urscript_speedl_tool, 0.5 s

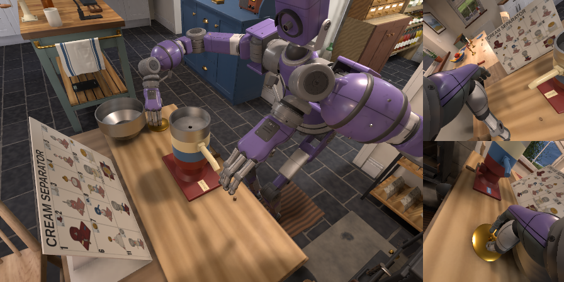R -204 626 783, 0 100 0, 16 0 -99, 23, tips 15 28 125, 21 66 126, 4 65 126, -13 65 122. L 100 402 336, 0 100 0, 80 0 60, 96, tips 15 26 115, 21 -119 116, 4 -120 117, -12 -120 113. Base. Camera 667, 3 69 73, 100 -4 0

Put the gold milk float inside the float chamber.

speedl(in_tool([0.000, 0.001, 0.001, 0.00, 0.00, 0.00]), a=5) # right
rq_move(255) # right
set_thumb([0.000, 0.014, 0.000]) # right
set_index([0.000, -0.021, 0.000]) # right
set_middle([0.000, -0.017, 0.000]) # right
set_ring([0.000, -0.016, 0.000]) # right
speedl(in_tool([0.000, 0.000, 0.000, 0.00, 0.00, 0.00]), a=5) # left
rq_move(0) # left
set_thumb([0.000, 0.000, 0.000]) # left
set_index([0.000, 0.000, 0.000]) # left
set_middle([0.000, 0.000, 0.000]) # left
set_ring([0.000, 0.000, 0.000]) # left
set_base([0.000, 0.000, 0.000])
